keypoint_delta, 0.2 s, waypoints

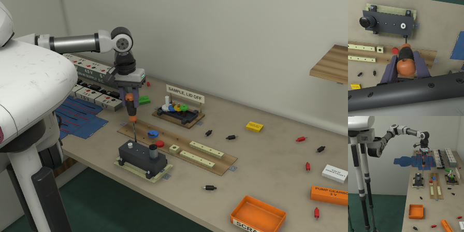R -187 678 1135, 0 100 -1, -96 1 29, 31. Camera 892, -3 55 84, 100 6 0

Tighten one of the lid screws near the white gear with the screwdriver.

R499501499492500527509500476
